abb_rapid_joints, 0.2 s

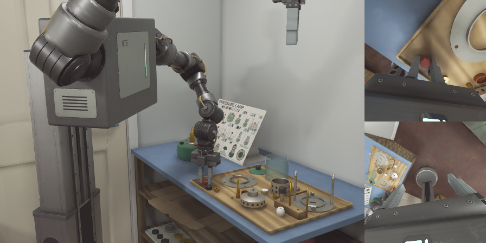R joints 141 -1 -131 70 -74 61 150, 555 -103 607, 0 0 -100, 0 -100 0, 110. L joints 23 75 -80 114 -40 -32 9, 225 459 24, 0 -1 -100, 98 -22 1, 26. Torso joints 891. Base. Camera 580 -1041 639, -28 93 -23, 96 28 -2
T_ROB_R: MoveAbsJ [140.9,-1.2,-130.9,69.8,-74.2,61.0,150.3], vmax, fine, tool0;
T_ROB_R: g_MoveTo 110.0;
T_ROB_L: MoveAbsJ [23.0,75.4,-79.6,113.8,-39.9,-32.3,8.5], vmax, fine, tool0;
T_ROB_L: g_MoveTo 26.4;
Set_torso [891.4];
Set_base [0.0,0.0,0.0];

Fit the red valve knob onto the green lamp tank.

T_ROB_R: MoveAbsJ [140.9,-1.1,-130.8,70.0,-74.2,61.0,150.3], vmax, fine, tool0;
T_ROB_L: MoveAbsJ [24.0,77.4,-78.9,116.8,-42.2,-32.3,10.5], vmax, fine, tool0;
T_ROB_L: g_MoveTo 0.0;
